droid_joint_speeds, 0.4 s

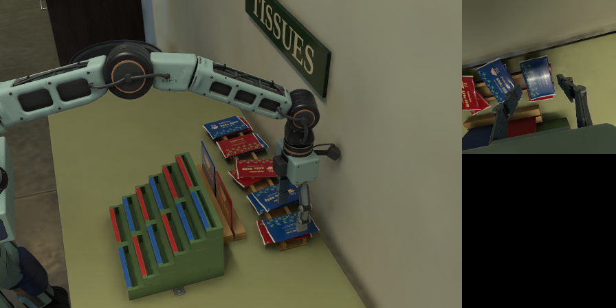R joints 6 72 -14 42 14 68 -18, 702 -132 84, -1 0 -100, 3 -100 0, 89. Torso joints 432. Base. Camera 274 -968 971, 25 75 -61, 95 -32 -1

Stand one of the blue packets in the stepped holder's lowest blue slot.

[0.00, 0.04, 0.00, -0.02, 0.00, -0.01, 0.01, 0.36, 0.000, 0.000, 0.000, 0.000]
